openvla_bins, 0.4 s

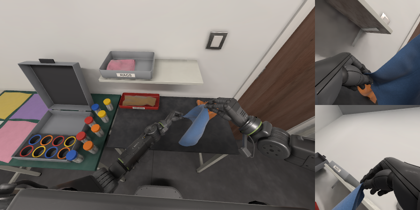R 186 8 425, -61 -16 78, -36 -82 -45, 0, tips 13 39 105, 19 44 106, 4 43 108, -11 38 102, -23 40 92. L 152 65 649, 99 7 15, -1 92 -39, 0, tips 11 -39 105, 17 -45 106, 3 -42 106, -10 -38 103, -23 -40 91. Base. Camera 709, 0 -63 -78

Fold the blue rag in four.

132 143 119 125 122 117 0 128 128 128 128 128 128 128 128 128 128 128 128 128 128 128 123 106 119 176 120 132 0 128 128 128 128 128 128 128 128 128 128 128 128 128 128 128 128 128 128
